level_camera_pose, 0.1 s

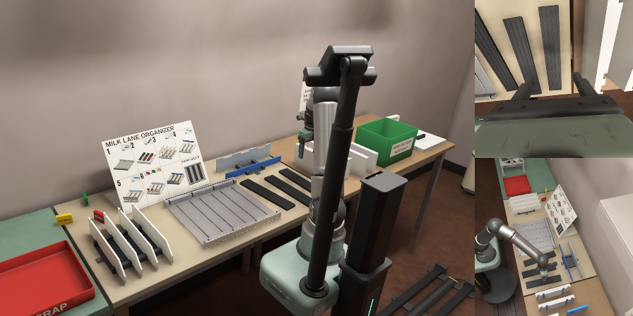R 355 755 1587, 0 100 0, 81 0 58, 80. Base. Camera 917, 2 45 89, 100 -5 0
R589689647500600500581500558080 B500500500

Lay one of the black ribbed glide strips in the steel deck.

R588702647500600500581500558080
